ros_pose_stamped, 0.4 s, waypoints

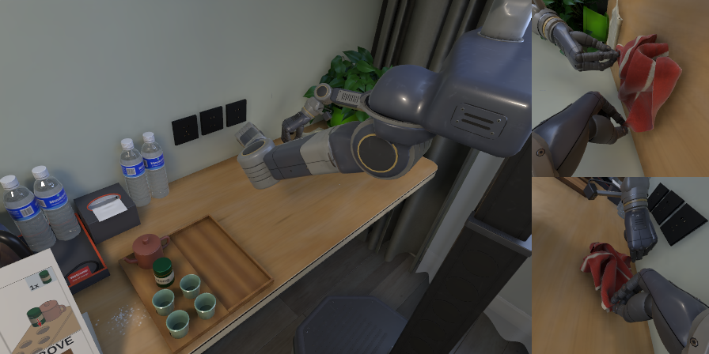R 594 -195 789, 2 3 -100, 51 86 4, 0, tips 14 38 125, 24 48 125, 5 47 125, -10 42 56, -22 42 51. L 683 -52 787, 65 -3 -76, 2 100 -3, 0, tips 14 -39 125, 16 -55 126, 6 -44 63, -10 -42 56, -22 -41 51. Base. Camera -76 690 1472, 53 -59 -61, -72 -69 4
right_pose: {position: {x: 0.5941, y: -0.1951, z: 0.7895}, orientation: {x: 0.267, y: 0.963, z: 0.016, w: 0.008}}
right_gripper: {position: 0.0000}
right_thumb: {thumb_x: 0.0139, thumb_y: 0.0381, thumb_z: 0.1250}
right_index: {index_x: 0.0243, index_y: 0.0484, index_z: 0.1251}
right_middle: {middle_x: 0.0049, middle_y: 0.0475, middle_z: 0.1254}
right_ring: {ring_x: -0.0104, ring_y: 0.0425, ring_z: 0.0561}
right_little: {little_x: -0.0219, little_y: 0.0419, little_z: 0.0509}
left_pose: {position: {x: 0.6829, y: -0.0518, z: 0.7867}, orientation: {x: 0.004, y: 0.939, z: -0.016, w: 0.344}}
left_gripper: {position: 0.0000}
left_thumb: {thumb_x: 0.0140, thumb_y: -0.0394, thumb_z: 0.1251}
left_index: {index_x: 0.0160, index_y: -0.0545, index_z: 0.1264}
left_middle: {middle_x: 0.0061, middle_y: -0.0445, middle_z: 0.0631}
left_ring: {ring_x: -0.0100, ring_y: -0.0418, ring_z: 0.0564}
left_little: {little_x: -0.0220, little_y: -0.0412, little_z: 0.0512}
base: {forward: 0.0000, left: 0.0000, turn_left: 0.000}

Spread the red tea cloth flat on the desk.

right_pose: {position: {x: 0.5939, y: -0.1959, z: 0.8050}, orientation: {x: 0.267, y: 0.963, z: 0.016, w: 0.008}}
right_thumb: {thumb_x: 0.0169, thumb_y: 0.0594, thumb_z: 0.1169}
right_index: {index_x: 0.0210, index_y: 0.0395, index_z: 0.1214}
right_middle: {middle_x: 0.0047, middle_y: 0.0391, middle_z: 0.1203}
right_ring: {ring_x: -0.0097, ring_y: 0.0423, ring_z: 0.0561}
right_little: {little_x: -0.0215, little_y: 0.0419, little_z: 0.0508}
left_pose: {position: {x: 0.6763, y: -0.0509, z: 0.8009}, orientation: {x: 0.006, y: 0.940, z: -0.017, w: 0.342}}
left_thumb: {thumb_x: 0.0160, thumb_y: -0.0505, thumb_z: 0.1211}
left_index: {index_x: 0.0180, index_y: -0.0424, index_z: 0.1223}
left_middle: {middle_x: 0.0061, middle_y: -0.0447, middle_z: 0.0636}
left_ring: {ring_x: -0.0100, ring_y: -0.0428, ring_z: 0.0564}
left_little: {little_x: -0.0214, little_y: -0.0409, little_z: 0.0516}
base: {forward: -0.0002, left: 0.0002, turn_left: 0.000}
